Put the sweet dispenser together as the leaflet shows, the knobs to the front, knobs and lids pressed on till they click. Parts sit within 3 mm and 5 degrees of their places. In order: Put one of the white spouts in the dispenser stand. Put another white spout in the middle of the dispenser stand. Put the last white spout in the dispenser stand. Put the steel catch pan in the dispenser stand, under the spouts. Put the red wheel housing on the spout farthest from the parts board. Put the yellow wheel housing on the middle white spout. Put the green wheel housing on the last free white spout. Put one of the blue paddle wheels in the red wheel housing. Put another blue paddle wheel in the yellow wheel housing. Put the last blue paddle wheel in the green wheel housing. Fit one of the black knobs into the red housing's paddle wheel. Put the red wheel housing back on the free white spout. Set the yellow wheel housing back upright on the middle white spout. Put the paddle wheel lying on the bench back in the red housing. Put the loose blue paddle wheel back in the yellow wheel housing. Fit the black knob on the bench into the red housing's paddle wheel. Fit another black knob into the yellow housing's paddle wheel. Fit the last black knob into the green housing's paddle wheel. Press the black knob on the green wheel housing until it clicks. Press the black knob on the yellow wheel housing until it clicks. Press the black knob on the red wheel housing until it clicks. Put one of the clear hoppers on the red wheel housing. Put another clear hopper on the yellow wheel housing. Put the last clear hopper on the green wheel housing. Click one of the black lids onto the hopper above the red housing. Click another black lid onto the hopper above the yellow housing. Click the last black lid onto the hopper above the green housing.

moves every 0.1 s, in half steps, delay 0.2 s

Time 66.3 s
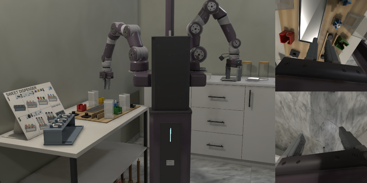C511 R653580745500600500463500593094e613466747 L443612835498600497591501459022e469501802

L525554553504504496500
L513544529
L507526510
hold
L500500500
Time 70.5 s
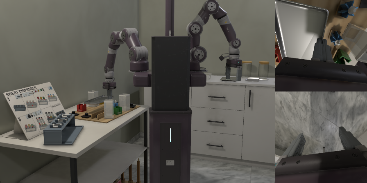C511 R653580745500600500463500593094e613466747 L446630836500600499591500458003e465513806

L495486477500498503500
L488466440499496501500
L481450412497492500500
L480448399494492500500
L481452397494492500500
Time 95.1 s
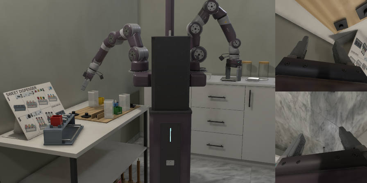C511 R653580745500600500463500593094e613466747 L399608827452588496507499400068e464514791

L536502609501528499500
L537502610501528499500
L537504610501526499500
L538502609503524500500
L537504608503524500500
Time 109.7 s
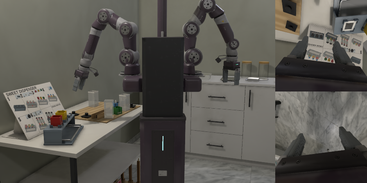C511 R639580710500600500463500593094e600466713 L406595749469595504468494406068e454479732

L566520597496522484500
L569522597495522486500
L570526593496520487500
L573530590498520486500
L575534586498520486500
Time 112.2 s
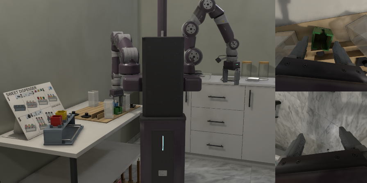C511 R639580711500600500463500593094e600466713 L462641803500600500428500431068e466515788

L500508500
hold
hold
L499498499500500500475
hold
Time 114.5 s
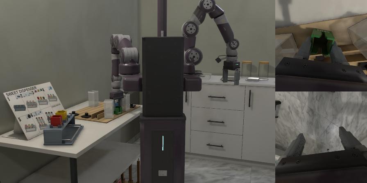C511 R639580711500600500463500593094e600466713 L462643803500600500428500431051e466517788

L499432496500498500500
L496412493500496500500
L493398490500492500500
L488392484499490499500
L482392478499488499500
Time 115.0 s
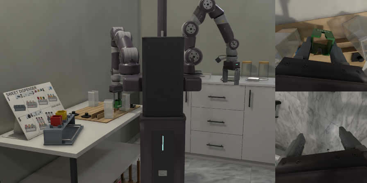C511 R639580711500600500463500593094e600466713 L461625802500600501430501429051e467501781

L478394471497486500500
L472398464497486500500
L465404456497484500500
L458412446499484499500
L450420437499482501500
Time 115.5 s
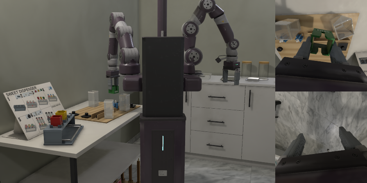C511 R639580711500600500463500593094e600466713 L455598794500600501439501421051e467479763

L443434430499482501500
L439444426497482500500
L435458421497480500500
L431468417499480501500
L430480412499480501500
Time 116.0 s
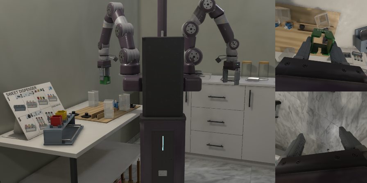C511 R639580710500600500463500593094e600466713 L440582776501600501453501412051e465468743

L430490412496480501500
L430502412496480501500
L428512411497480503500
L428520414497482503500
L430524413499482501500
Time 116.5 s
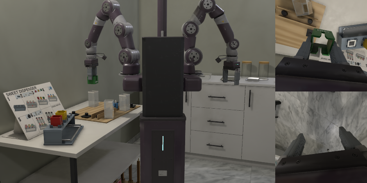C511 R639580710500600500463500593094e600466713 L422580753501600501469501405051e458467732

L432532415499482501500
L434540417497482503500
L435546418497482503500
L438550421499484501500
L439558426499486501500
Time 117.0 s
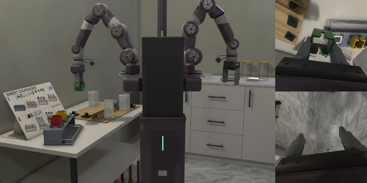C511 R639580710500600500463500593094e600466713 L405589732501600501485501401051e443474724

L443566430497486503500
L451574439497488503500
L459578448499490501500
L473570465499494501500
L486552483
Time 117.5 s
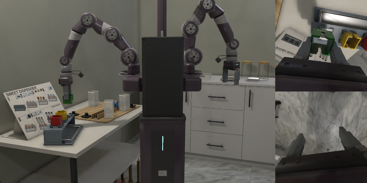C511 R639580710500600500463500593094e600466713 L391607715501600501496501400051e426490715

L495528494
hold
hold
hold
hold
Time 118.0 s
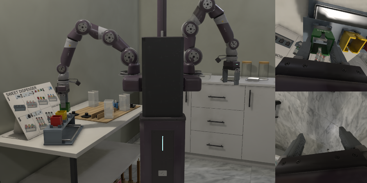C511 R639580710500600500463500593094e600466713 L389615712500600500497500400051e422496714

hold
L503500503
hold
L503498503
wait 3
L503510500
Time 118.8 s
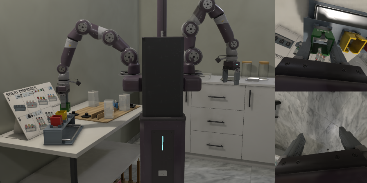C511 R639580710500600500463500593094e600466713 L389615713500600500497500400051e422496714

L503522500500498503500
L501526499
L500520500
L501516501
L501514501
L501508501
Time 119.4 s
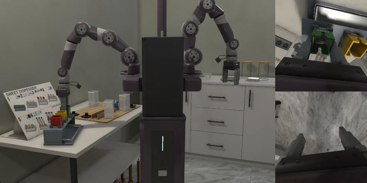C511 R639580710500600500463500593094e600466713 L389620713499600500498500400051e420500714

hold
hold
L501500501500500500514
L501496501
L501480501
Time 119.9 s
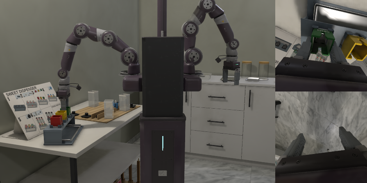C511 R639580710500600500463500593094e600466713 L389622713499600500498500400052e419501714

L501462501
L500450506
L498446515
L494440541498506504500
L493438569498512507465
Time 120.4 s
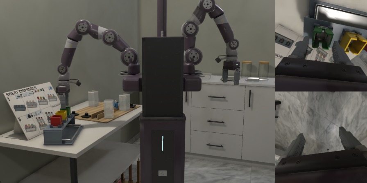C511 R639580710500600500463500593094e600466713 L389612714499600500498500400065e423494715

L502444591497522511500
L513454597495528515500
L521464596497532517500
L524474590498534518500
L526480587501536518500
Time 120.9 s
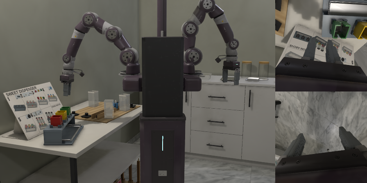C511 R639580710500600500463500593094e599466713 L390599735487599498479495402030e434483728

L527484582502534517500
L527486579504534519500
L528488577505536517500
L531492572506536516500
L533494571508536514500
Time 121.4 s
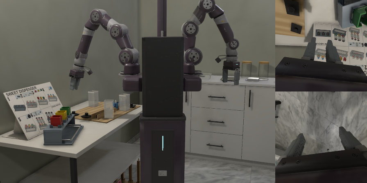C511 R639580710500600500463500593094e599466713 L396595757471596506450490414030e444480738

L533496571511536515500
L531496569511536515500
L532496566512536513500
L533498565512536510500
L536500565514538509500
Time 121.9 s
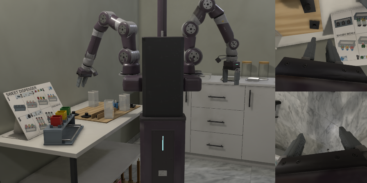C511 R639580710500600500463500593094e599466713 L404593775463590524427488433030e457484738

L534500564514536509500
L534500564515536508500
L537500564517536506500
L537502564518536505500
L539502562518536505500
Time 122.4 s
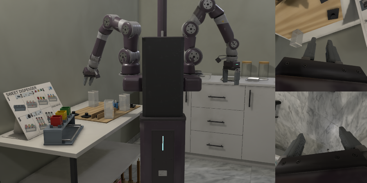C511 R639580710500600500463500593094e600466713 L413593791468583546410488458030e461488739

L542504562518538502500e492520515
L543504561517536501500e489524518
Re501498499 L544506562518536499500
L546508561519536496500
L547510560519536496500
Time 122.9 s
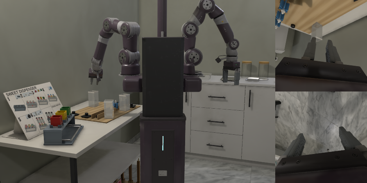C511 R639580710500600500463500593094e599466713 L424595808485574566401491488030e460494743

L553514560519536496500
L556514560519536494500
L559518560517536492500
L563526559517536489500
L570534558517536489500
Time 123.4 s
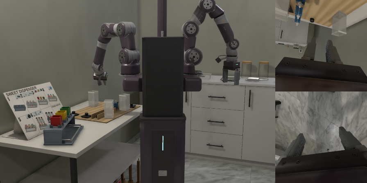C511 R639580710500600500463500593094e600466713 L438598824511563577402495518030e455502753

L575548542516532488500
L573556525515528489500
Re500498500 L556554505510520493500e499568520
L537544490507512496500
L519524488
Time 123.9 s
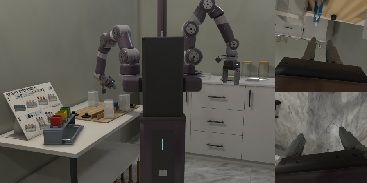C511 R639580711500600500463500593094e600466713 L456611834537551577410500544030e453519763

hold
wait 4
L499498499
hold
hold
L500500497
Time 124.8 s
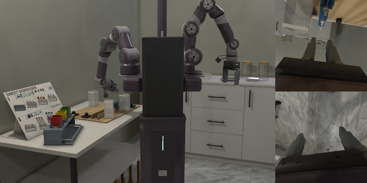C511 R639580710500600500463500593094e600466713 L458614832539549577411500545030e453523763

hold
L500502500
L503512503500498500500
L504526507500494500500
L505536509499492499500
L505540509500494500500
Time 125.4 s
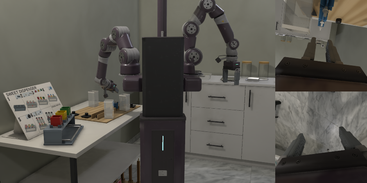C511 R639580710500600500463500593094e600466713 L459616832539550578411500545030e453525764

L504542504500496500500
L500542500
L499536499
L500530497
L501520499
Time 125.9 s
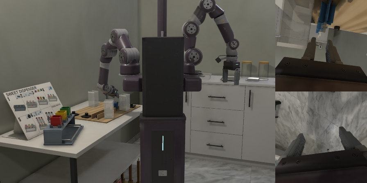C511 R639580711500600500463500593094e600466713 L459627834536550579409501541030e453535766

L501514499
hold
hold
L499498499
hold
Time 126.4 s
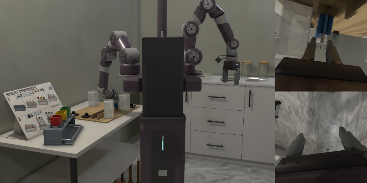C511 R639580711500600500463500593094e600466713 L460631834536550579409501541030e453538767

L500498500500500500470
hold
hold
hold
hold
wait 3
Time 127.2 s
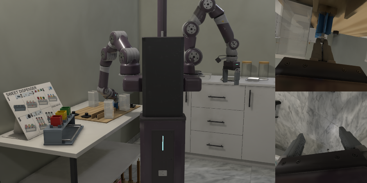C511 R639580711500600500463500593094e600466713 L459631834536550579409501541006e453538767

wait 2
L500484497
L499468499
L496462501500500503500
L489462502498502510500
L479462503498506521500
L469462502495508530500
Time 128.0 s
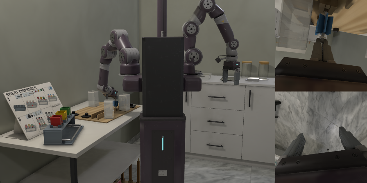C511 R639580711500600500463500593094e600466713 L459625834535551579409499541006e453531766

L466466496490508534500
L469472488487508536500
L470476479485508536500
L470480473483510535500
L472484466482510533500
